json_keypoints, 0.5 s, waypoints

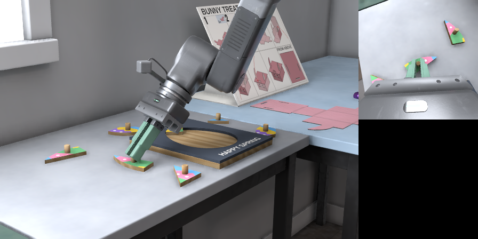R 661 -8 807, 27 58 -77, 91 -42 0, 11. Camera 24 795 1158, 53 -80 -27, -83 -55 0
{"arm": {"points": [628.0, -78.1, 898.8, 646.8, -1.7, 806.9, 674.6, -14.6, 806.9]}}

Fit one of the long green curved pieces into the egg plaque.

{"arm": {"points": [624.5, -82.4, 943.7, 653.2, -11.8, 850.5, 670.5, -21.8, 850.4]}}
